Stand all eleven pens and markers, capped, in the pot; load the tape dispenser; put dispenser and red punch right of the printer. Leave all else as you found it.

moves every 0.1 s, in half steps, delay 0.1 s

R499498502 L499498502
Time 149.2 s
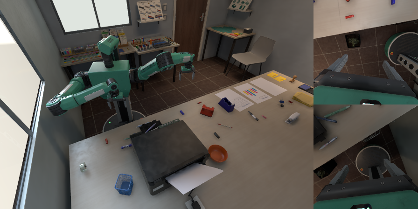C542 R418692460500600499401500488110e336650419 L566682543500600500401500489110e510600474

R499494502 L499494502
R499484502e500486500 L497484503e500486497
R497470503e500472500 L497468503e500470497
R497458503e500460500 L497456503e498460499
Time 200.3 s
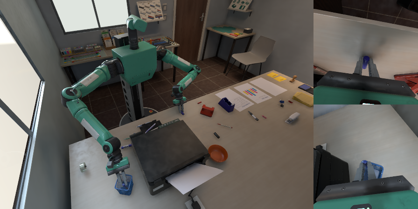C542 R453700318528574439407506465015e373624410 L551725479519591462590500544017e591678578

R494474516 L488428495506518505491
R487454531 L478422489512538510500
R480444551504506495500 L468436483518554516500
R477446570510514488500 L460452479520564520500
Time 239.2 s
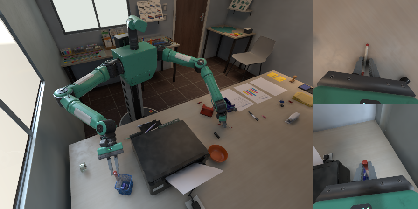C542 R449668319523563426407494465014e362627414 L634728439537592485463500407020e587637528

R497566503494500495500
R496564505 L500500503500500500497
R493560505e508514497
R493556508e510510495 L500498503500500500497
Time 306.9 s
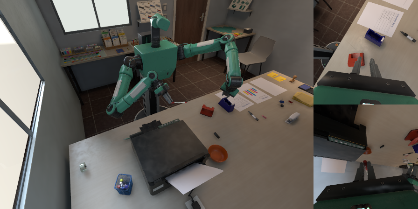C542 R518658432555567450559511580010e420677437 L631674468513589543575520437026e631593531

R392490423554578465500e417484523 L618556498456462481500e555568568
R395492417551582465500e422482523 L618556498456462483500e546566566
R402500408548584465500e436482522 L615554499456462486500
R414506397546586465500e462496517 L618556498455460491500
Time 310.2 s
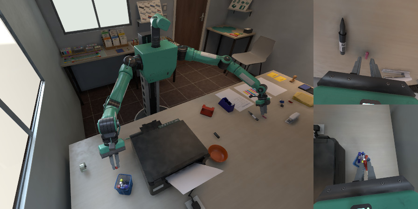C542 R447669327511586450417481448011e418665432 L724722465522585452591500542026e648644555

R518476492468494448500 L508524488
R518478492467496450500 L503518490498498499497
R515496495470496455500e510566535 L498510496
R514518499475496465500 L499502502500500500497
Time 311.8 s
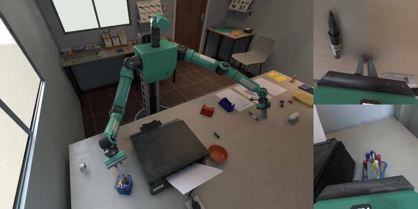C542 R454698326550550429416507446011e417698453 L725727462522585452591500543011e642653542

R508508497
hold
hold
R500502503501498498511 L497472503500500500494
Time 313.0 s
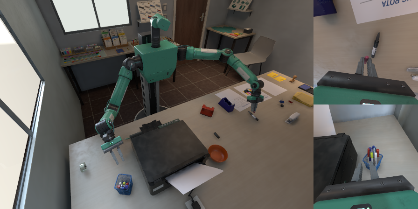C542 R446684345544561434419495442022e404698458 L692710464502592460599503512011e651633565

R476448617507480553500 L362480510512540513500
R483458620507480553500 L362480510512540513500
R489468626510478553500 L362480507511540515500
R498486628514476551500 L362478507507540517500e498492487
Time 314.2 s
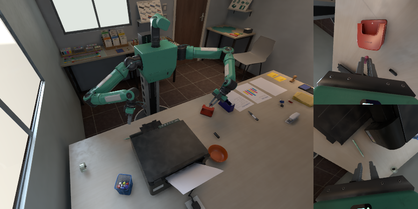C542 R448691415479594474500474404022e374666457 L602696469449586495565535433011e650628561

R521608503531472532500e551512462 L377478508499532520500
R519586503523478525500e547516470 L406482508497526516500
R514560502515484516500e538510477 L435486508498518511500
R509530502509492508500e520500486 L468492504499508507500
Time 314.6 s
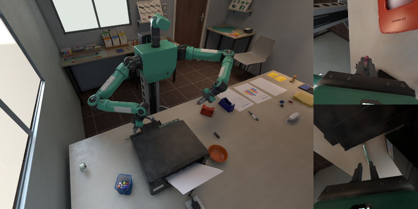C542 R453713416461591488522497403022e385668449 L578692470438578507544541420011e648630551

R503510503503498503500e508494491
hold
L500498503500500500500
hold
hold
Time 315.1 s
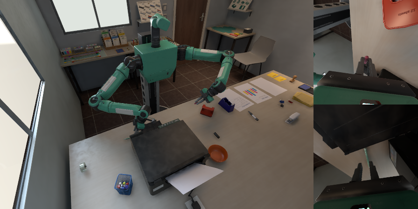C542 R454716416459591490524500403022e387667447 L576691470436577508541542419011e647630550

hold
hold
hold
L502500501
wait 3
R490520497500498500500
R480540493500496500500
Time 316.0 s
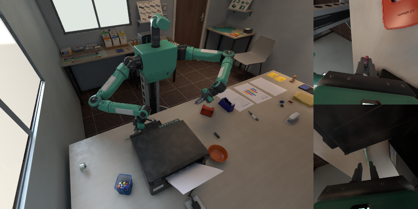C542 R453716415459591490524500403022e387667447 L576691470436577508541542419011e647630549

R477544493500496500500
R481536494
R485528495
R489522498
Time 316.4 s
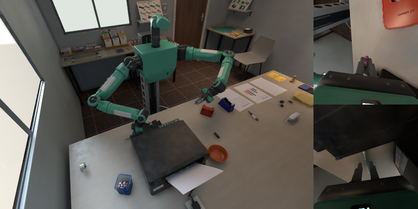C542 R449725414459591489527500404022e384668449 L576691470436577508541542419011e647630550

R494512500
hold
hold
R499504502500500500478
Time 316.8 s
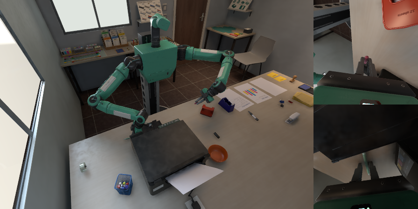C542 R448727413459591489527500404022e383668450 L576691470436577508541542419011e647630550

hold
hold
hold
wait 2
R497474503 L471498488
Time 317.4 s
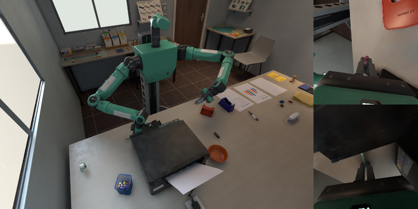C542 R448727413459591488527500404007e383668450 L576691470436577508541542419011e647630549

R498444506501494498500 L440498472
R502422513507472495500 L410498457
R504418522513448490500 L394498448e458500405
R507430532518428489500 L388498446e449498400
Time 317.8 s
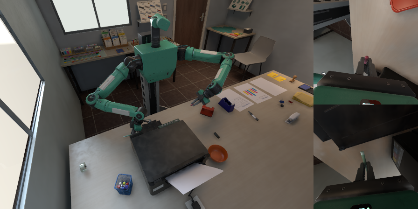C542 R448717414462591487536501407007e381664450 L564691464436577508541543419011e643631539

R509444539519414487500 L388498449e443500406
R510450540516408487500 L399498452e443502416
R511452539512406486500 L413498460e447502430
R520458538506404490500 L432498468
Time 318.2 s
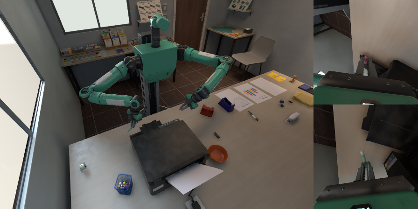C542 R450703423483597481588506454007e368650457 L538691451437577509541543419011e629630515

R534464534501404490500 L450498475
R552476526497406492500 L474498488
R567488521491404492500 L491498498
R575494517485404493500
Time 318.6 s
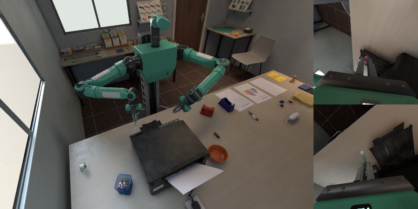C542 R457697429503597477599501517007e365646460 L528691446437577508541543419011e624631510

R578496517480406493500
R578496514476408495500e518514482
R575494511470410495500
R567490505464410496500
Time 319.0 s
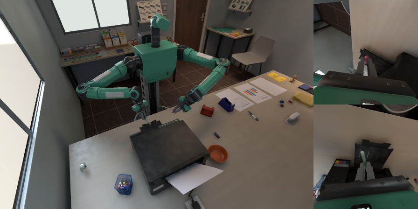C542 R474696432525593474563505578007e368649457 L528691446436577508541542419011e624631510

R558488500461412496500
R553486493456416496500
R552486492450418497500
R555486497452426498500
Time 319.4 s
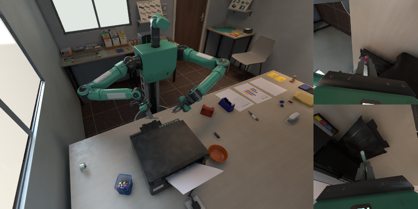C542 R488694432547584472502530595007e370651455 L528691446436577508541542419011e624631510

R558486503457438497500
R555490513473462498500e534520476
R547496522490486499500e538522472
R530498518
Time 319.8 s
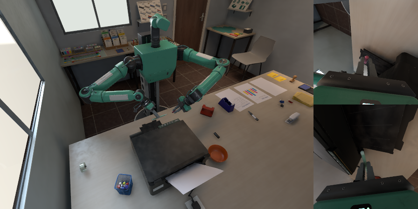C542 R500692432561575473463557574007e374654452 L528691446436577508541542419011e624631510

hold
R500498503
hold
hold
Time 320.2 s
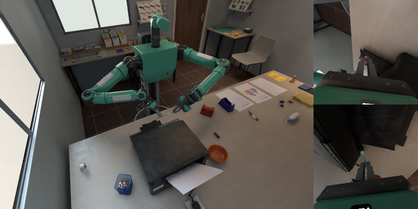C542 R504692434561574473463557573007e377656450 L528691446436577508541542419011e624631510

hold
hold
R503498503
hold
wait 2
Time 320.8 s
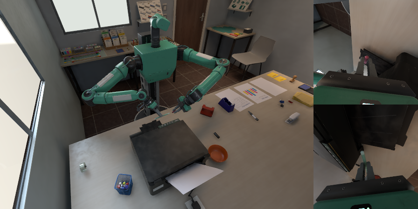C542 R504692434561574473463557573007e378656449 L528691446436577508541542419011e624631510

R506498505 L497496500
R512500508 L491496498
R513500509 L487496497
R513500509 L487498497
R512498508 L490498497
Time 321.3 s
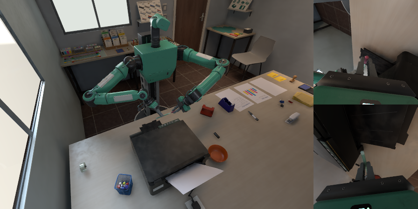C542 R506692435561574473463557573007e380658448 L526691445436577508541543419011e623631509

R512498508 L490498497
R513498509 L490498497499500502500
R513498509500498497500 L490498497
R513498509 L490498497497498503500
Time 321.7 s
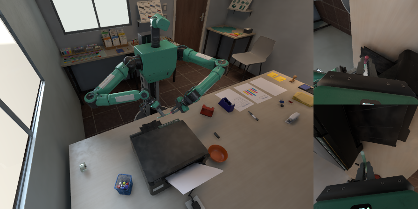C542 R508692436561574473463557573007e383660447 L524691444436577508541542419011e621631507

R515496513502496494500 L484496497496498505500
R517496514 L483496498
L481496497498498506500
L484498497
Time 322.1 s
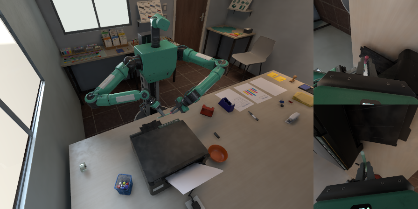C542 R508692436561574473463558573007e383660447 L524691443436577508541542419011e621631507

L484498497
hold
hold
R509498511501496498500 L490498502499500502500
R503498508500498500500 L496498505498502499519
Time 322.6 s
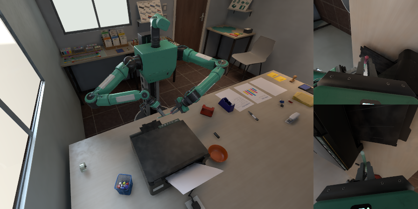C542 R509692436561574472463558573007e383660447 L524691443436576508541543420011e621631507

R503498505 L499498504
hold
hold
R494498500 L506496502
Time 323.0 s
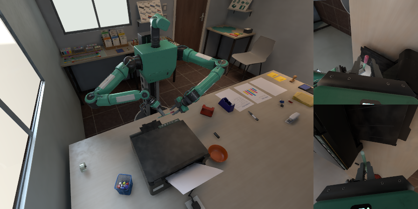C542 R509692437562574473463557573007e383660447 L523691444437577508541542419030e620631507

R474498491 L524482505
R451492477499500502500 L547466509501498498500
R442466460493494508500 L578458514508488497500
R442438450488486516500 L603464515517472493500e546466553
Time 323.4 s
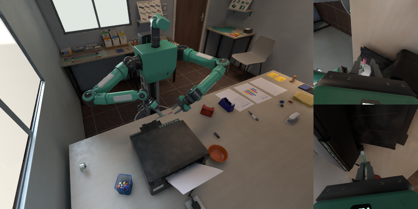C542 R503692434561574473462557573007e377656450 L529687444437577508541542419030e624629510

R454414447482482524500 L619488515530450489500e547456562
R468400446479478527500 L625514518543430484500
R470396443480476530500e521462473 L628524517547422482500
R467402437478476531500 L626524516545420481500
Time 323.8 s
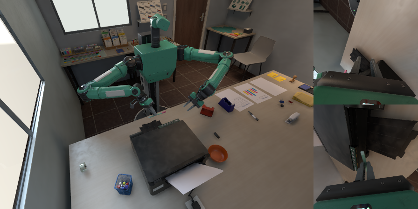C542 R492672420551581471441557557007e374643449 L557686448443582503574553459030e636618527

R461414426478474531500 L625524518543418481500
R455430414478472531500 L625524518541416483500
R452454403480472533500 L625524518539414486500
R447478393483474532500 L625524518536414486500e511476533
